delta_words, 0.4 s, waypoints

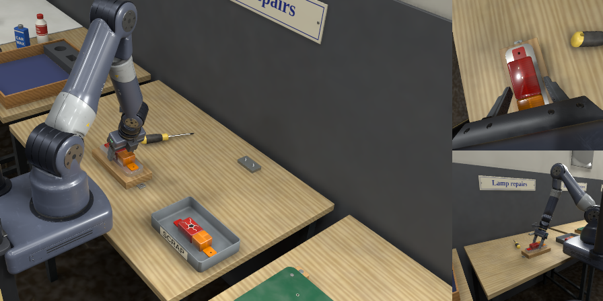R -266 1075 1482, -27 91 33, 77 0 64, 68. Base. Camera 1136, 4 57 82, 100 -8 0

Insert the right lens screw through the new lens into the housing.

R right 19 up 37 near 7 ccw 2 tipright 1 close 2 B500500500
